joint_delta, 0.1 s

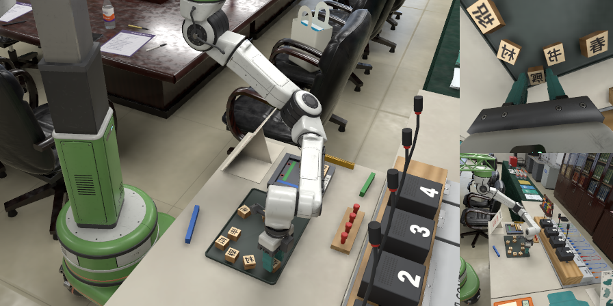R joints 22 61 91 73 -62 -81 -58, 548 -472 34, 1 0 -100, 63 78 1, 39. Torso joints 483. Base. Camera 429 -1313 1042, -1 80 -61, 100 3 3

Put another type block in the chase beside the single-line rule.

R500497500496503504502500 B500500500
